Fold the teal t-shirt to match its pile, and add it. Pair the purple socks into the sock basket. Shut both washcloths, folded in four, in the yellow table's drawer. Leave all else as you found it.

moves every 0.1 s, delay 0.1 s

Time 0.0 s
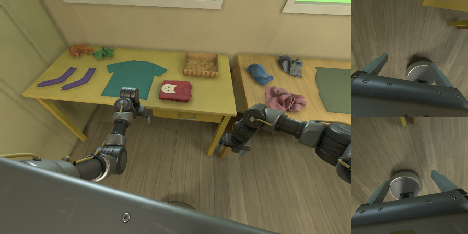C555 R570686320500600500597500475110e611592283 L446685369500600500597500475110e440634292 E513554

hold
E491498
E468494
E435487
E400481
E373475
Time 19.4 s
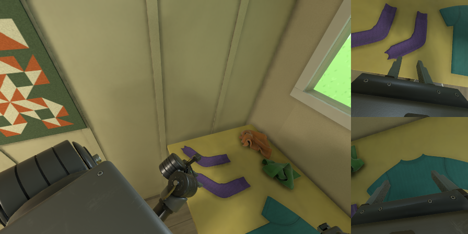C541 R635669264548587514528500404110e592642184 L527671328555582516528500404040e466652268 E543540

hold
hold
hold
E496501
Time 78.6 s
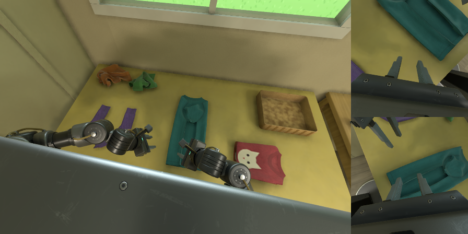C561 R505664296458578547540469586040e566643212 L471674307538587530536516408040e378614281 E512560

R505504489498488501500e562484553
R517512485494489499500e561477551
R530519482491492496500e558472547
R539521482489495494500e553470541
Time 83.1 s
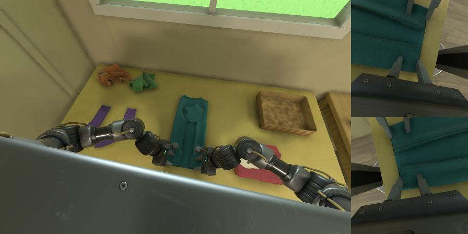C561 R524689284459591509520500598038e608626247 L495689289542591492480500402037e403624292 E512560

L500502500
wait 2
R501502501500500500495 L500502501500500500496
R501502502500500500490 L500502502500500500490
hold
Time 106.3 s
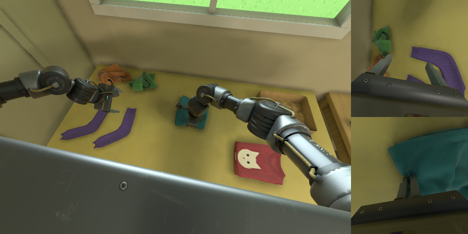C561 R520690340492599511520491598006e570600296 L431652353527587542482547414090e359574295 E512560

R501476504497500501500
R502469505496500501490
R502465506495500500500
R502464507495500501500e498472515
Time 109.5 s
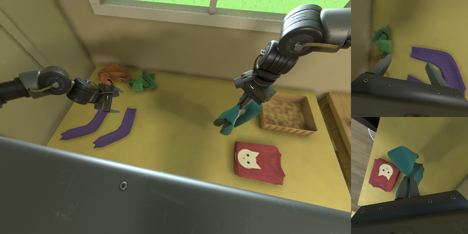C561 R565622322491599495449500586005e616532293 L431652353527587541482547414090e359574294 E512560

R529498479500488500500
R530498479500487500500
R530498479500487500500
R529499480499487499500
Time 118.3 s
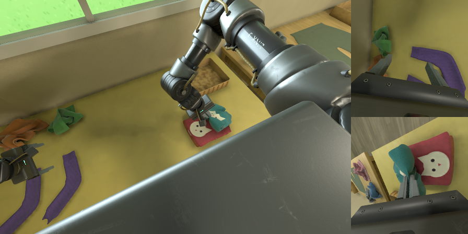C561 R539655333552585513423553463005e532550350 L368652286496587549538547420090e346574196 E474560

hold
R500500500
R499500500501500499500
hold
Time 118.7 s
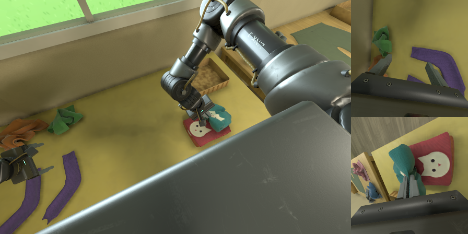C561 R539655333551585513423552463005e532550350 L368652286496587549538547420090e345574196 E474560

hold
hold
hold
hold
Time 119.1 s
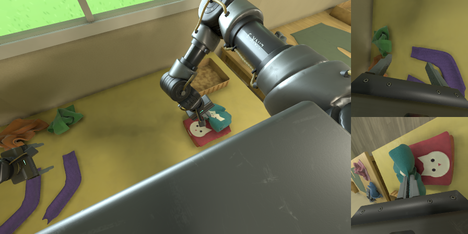C561 R539655333552584514424553463005e531551350 L368652286496587549538547420090e346574196 E474560

hold
hold
hold
hold
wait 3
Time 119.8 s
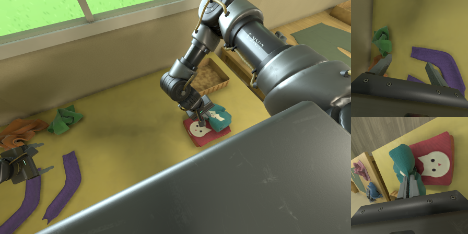C561 R539655333552584514424553463005e531551350 L368652286496587549538547420090e346574196 E474560

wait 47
R498503498500500499500
R494506497501500498500
R489510495502499496500
R486512494502499495500
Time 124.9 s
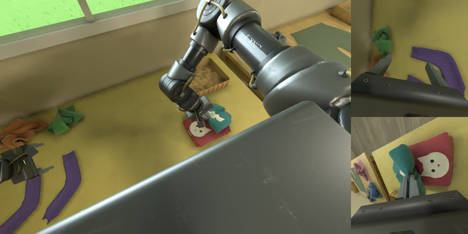C561 R538656332553584514424554464005e529552349 L368652286496587549538547420090e345574196 E474560

R485513492502500495500
R485513492503500495500
R486514492503500495500e467514483
R487514493503500495500e464511480
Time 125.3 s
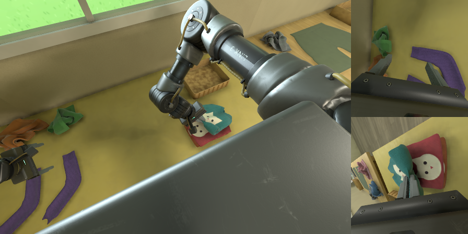C561 R532661329559579516428560465005e518560344 L368652286496587549538547420090e346574196 E474560

R486515493503500495500e469513480
R485515493502500496500
R486515493502500496500
R487515494502500496500
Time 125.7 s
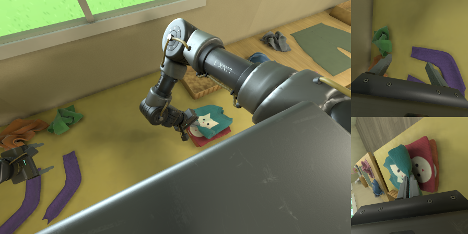C561 R527668327564574519433566467005e506566337 L368652286496587549538547420090e346574196 E474560

R489513494502500496500
R492509496
R496505497501499499500
hold
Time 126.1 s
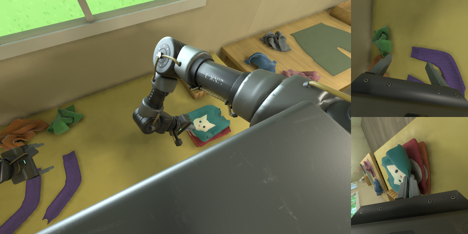C561 R522673324568571520436570469005e499573330 L368652286496587549538547420090e346574196 E474560

hold
hold
hold
hold
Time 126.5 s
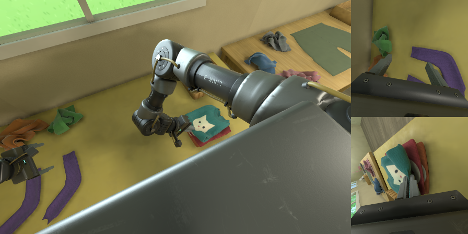C561 R522673324568571521436570469005e499574330 L368652286496587549538547420090e346574196 E474560

R500500501
hold
R501500501
hold
hold
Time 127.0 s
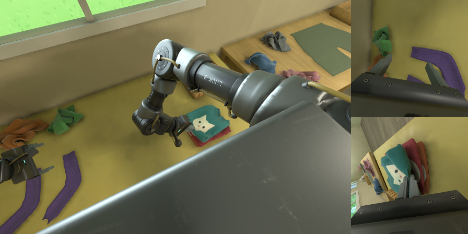C561 R522673324568571521436570469005e499573330 L368652286496587549538547420090e346574196 E474560

hold
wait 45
R501505499
R502509497
R502512496
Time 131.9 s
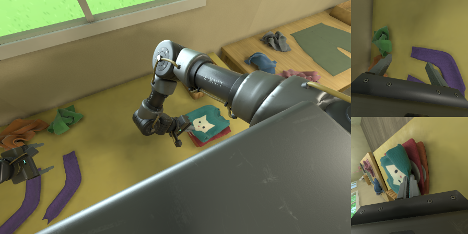C561 R522675324568571521436570469005e499574330 L368652286496587549538547420090e346574196 E474560

R502511496
R502508498
hold
hold
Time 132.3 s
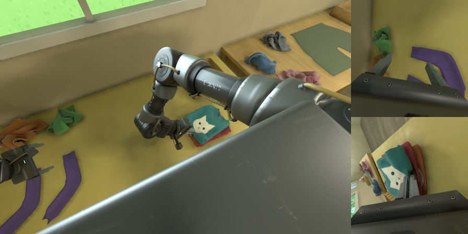C561 R523678323568570521436571469005e499578328 L368652286496587549538547420090e346574196 E474560

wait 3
R499499499500501500510
R499498499500501500515
R498497499
R499497499500500499516
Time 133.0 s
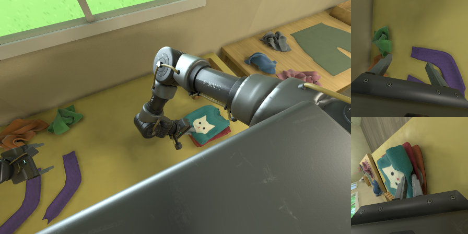C561 R522678323568571521436570469019e499578328 L368652286496587549538547420090e346574196 E474560

R499497499
R499497499
hold
hold
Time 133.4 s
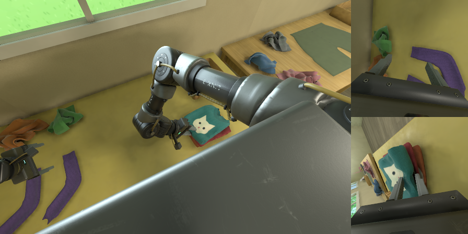C561 R522677323568570521437571469030e498577328 L368652286496587549538547420090e346574196 E474560

hold
R498502498499500502500
R494503496499500503500
R489504494498500504500
R485504493498500504500
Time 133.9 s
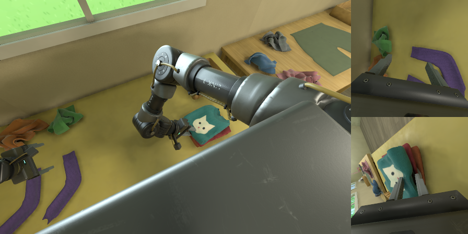C561 R521677322567572520435569469030e498577328 L368652286496587549538547420090e346574196 E474560

R483502492498500506500
R482500493498502507504
R480495494498504510500
R478489495498506513507
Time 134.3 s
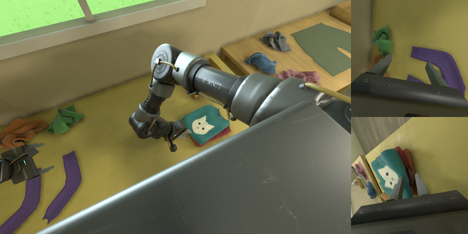C561 R514678319561577518430563467031e498575329 L368652286496587549538547420090e346574196 E474560

R476484495498508515500
R475484496498508514503
R476489496499509513500
R480495496500511511500
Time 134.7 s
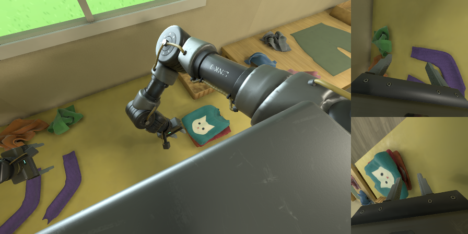C561 R504673317547588511416548474041e502567335 L368652286496587549538547420090e346574196 E474560

R485499497500513509500
R489500498500514508500
R490501499501515507500
R490501499501515507503
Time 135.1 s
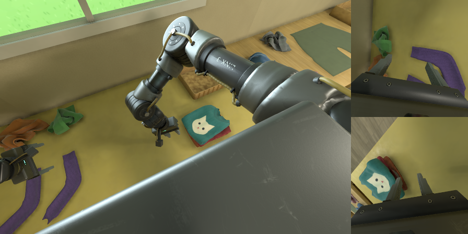C561 R498671316536593504407536489041e508565339 L368652286496587549538547420090e346574196 E474560

R489501499501515507500e510499506
R488501498501515507505
R489501499501515507500
R489501499501515507500
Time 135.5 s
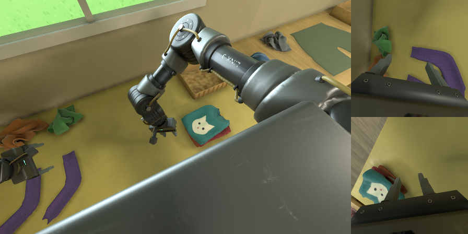C561 R493672316527596499404527510046e512564341 L368652286496587549538547420090e346574196 E474560

R489501500501515507500
R489502500501515507500
R488502500501514507500
R488502500501514507503
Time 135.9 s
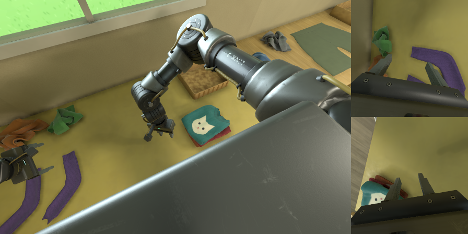C561 R488672315517598496406518530046e517566343 L368652286496587549538547420090e346574196 E474560

R487502499501515507500
R488502500501515507504
R490502501501512506500
R492502501500508505500
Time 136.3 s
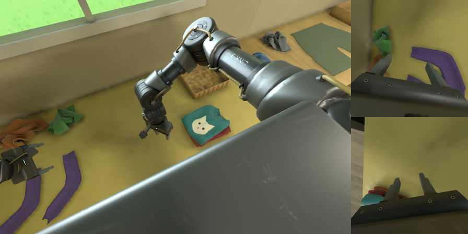C561 R483673315507600495413508549050e521569344 L368652286496587549538547420090e346574196 E474560

R496501500500505503500
R499501500500502501500
hold
hold
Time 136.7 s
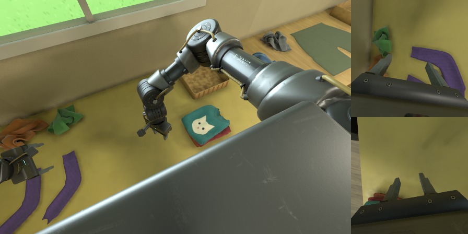C561 R481674316502600495418504556050e523570345 L368652286496587549538547420090e346574196 E474560

hold
hold
R507494501499502501504
R515487504498504502513
R525480507497507504500e538484515
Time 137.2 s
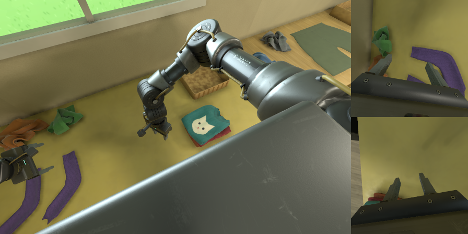C561 R482673316502600494418504557052e525570345 L368652286496587549538547420090e346574196 E474560

R532476509497510506509e550481516
R537475510496511506500
R539477511495511506508
R541480511495510506500
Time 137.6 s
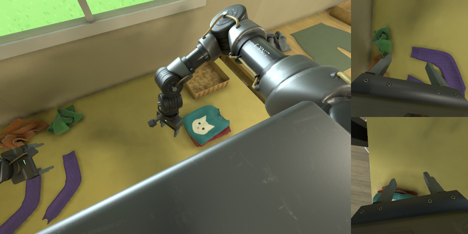C561 R494664319494599491425501567072e543563351 L368652286496587549538547420090e346574196 E474560

R541483511496511506509
R542488511496511506500
R543492511495510505504e570494488
R544496511496510505500e567494483
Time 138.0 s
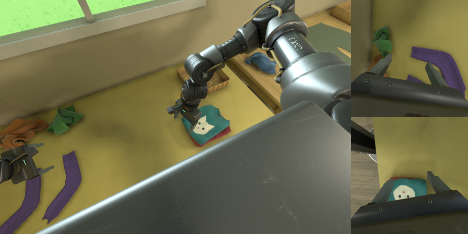C561 R510657323483598487436499577089e572559350 L368652286496587549538547420090e346574196 E474560

R545498512497510505504e564495478
R545500512498509504500
R544501512498509504503
R544502512498509504500
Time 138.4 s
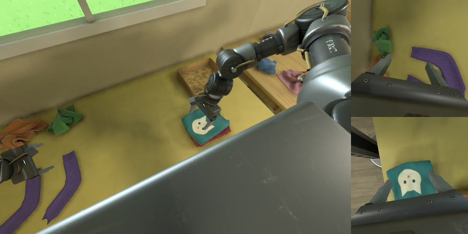C561 R528656328475596485447499585097e598557342 L368652286496587549538547420090e346574196 E474560

R545502512498508504503
R545502512498508503500
R545502512498508503504
R544502512498509504500
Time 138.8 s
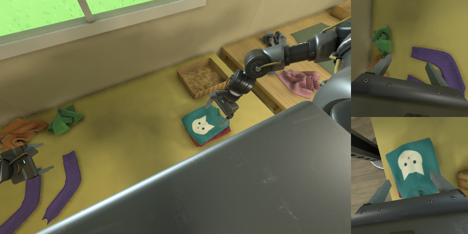C561 R547657332468594486458499591103e618556328 L368652286496587549538547420090e346574196 E474560

R544503512498509504503
R544504512498509505500
R543506512498509506500
R542510512498508507500
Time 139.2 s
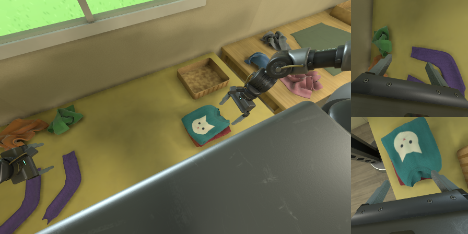C561 R564658337461591488469500595110e630555315 L368652286496587549538547420090e346574196 E474560

R541516511498507507500
R538521511499506507500
R536526510499507508500
R532530509499507508500
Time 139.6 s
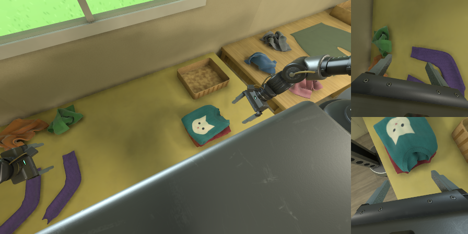C561 R581663341450586490479499598110e634556309 L368652286496587549538547420090e346574196 E474560

R528532508498506508500
R522528507499505506500
R514522505499504504500
R507512502
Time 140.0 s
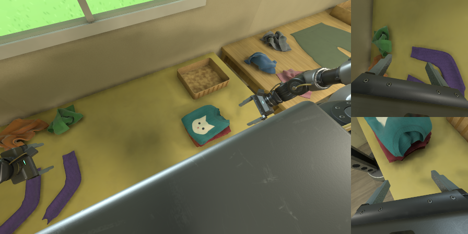C561 R593676344441580493488500599110e630563313 L368652286496587549538547420090e345574196 E474560

R501504500500501501500
R500500500
hold
hold
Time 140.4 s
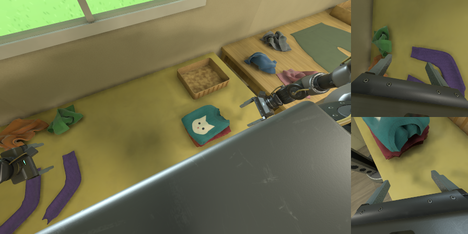C561 R595679345439579494490500599110e629566314 L368652286496587549538547420090e346574196 E474560

B500500498
B500500491
B500500479
B500500466
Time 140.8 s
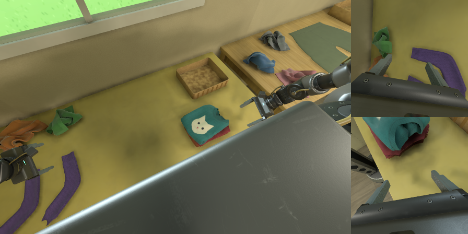C561 R595679345439579494490500599110e629566315 L368652286496587549538547420090e346574195 E474560

R502500499 L501500501 B500500456
B500500447
L501500501 B500500438
L501499501 B500500431
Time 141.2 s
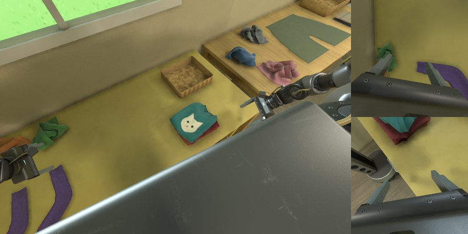C561 R595679345439579494490500599110e627566316 L368652286496587549538547420090e346574193 E474560

R501500499 B500500425
B500500421
L501500500 B500500417
B500500415
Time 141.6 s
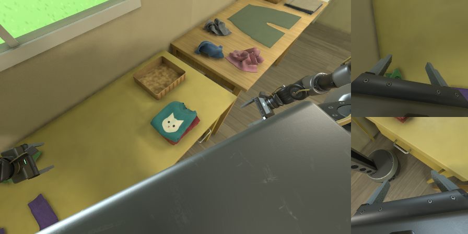C561 R595679345439579494490500599110e627566317 L368652286496587549538547420090e346574192 E474560

B500500415
B500500418
B500500422
B500500427
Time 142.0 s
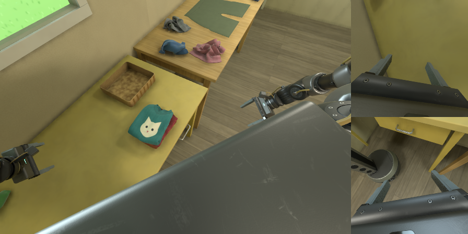C561 R595679345439579494490500599110e627566317 L368652286496587549538547420090e346574192 E474560

B500500433
B500500441
R499499500 L499500499 B500500450
B500500461
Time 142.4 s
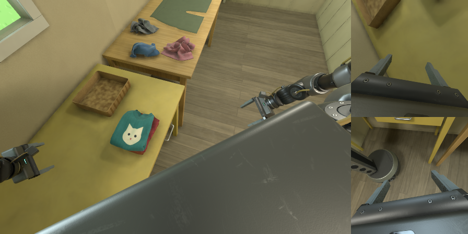C561 R595679345439579494490500599110e628566316 L368652286496587549538547420090e346574194 E474560

B500500472
R499500500 L499500499 B500500483
R498500501 L499500498
hold
